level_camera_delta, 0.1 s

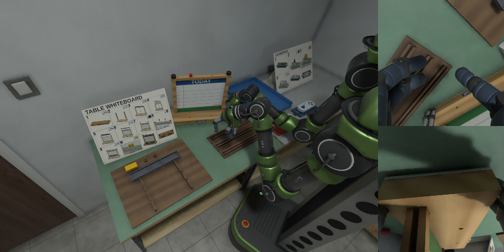R 241 845 913, -46 88 -6, 12 -1 -99, 116, tips 0 -69 145, 12 63 148, -12 63 148. L 163 680 593, -22 97 10, -88 -24 40, 34, tips 0 26 146, 12 -25 147, -12 -25 147. Base. Camera 874, 1 73 68, 100 -1 0

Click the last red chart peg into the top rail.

R501500487501506501485t500530504i500478503m500477503 L500500500500500500499t500500500i500500500m500500500 B500500500
